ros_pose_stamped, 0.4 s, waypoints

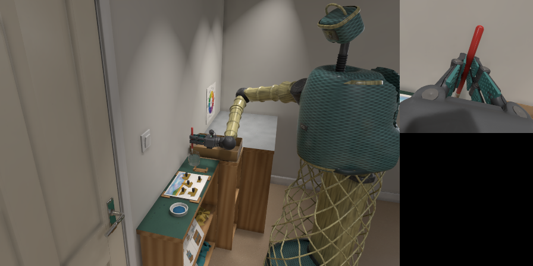R 674 -435 222, 87 -50 0, -50 -87 0, 13. Camera 1033 1161 944, -23 -89 -38, -97 24 1
pose: {position: {x: 0.6736, y: -0.4350, z: 0.2225}, orientation: {x: 0.684, y: -0.182, z: 0.683, w: 0.183}}
gripper: {position: 0.0127}

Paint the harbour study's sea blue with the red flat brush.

pose: {position: {x: 0.7089, y: -0.3427, z: 0.2105}, orientation: {x: 0.683, y: -0.181, z: 0.683, w: 0.183}}
gripper: {position: 0.0000}
